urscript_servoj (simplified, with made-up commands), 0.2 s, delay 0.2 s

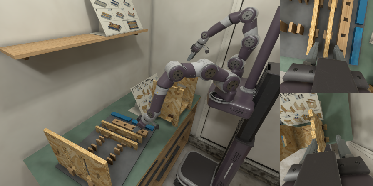R joints 4 -13 23 119 3 28 -6, 411 -208 1279, 40 -1 -92, 0 -100 1, 56. L joints 44 62 17 88 -53 -23 20, 467 487 950, 53 9 -85, 16 -99 0, 45. Torso joints 898. Base. Camera 8 1046 1678, 52 -68 -52, -79 -61 0
right: servoj([0.0701, -0.2261, 0.3941, 2.0786, 0.0469, 0.4809, -0.1061])
right: rq_move(104)
left: servoj([0.7728, 1.0771, 0.2886, 1.5421, -0.9241, -0.3967, 0.3526])
left: rq_move(133)
set_torso([0.898])
set_base([0.000, 0.000, 0.0000])

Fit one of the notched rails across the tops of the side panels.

right: servoj([0.0705, -0.2502, 0.3929, 2.0997, 0.0476, 0.4802, -0.1069])
left: servoj([0.7832, 1.0640, 0.2980, 1.5551, -0.9188, -0.4090, 0.3370])
set_base([0.053, 0.000, -0.0003])
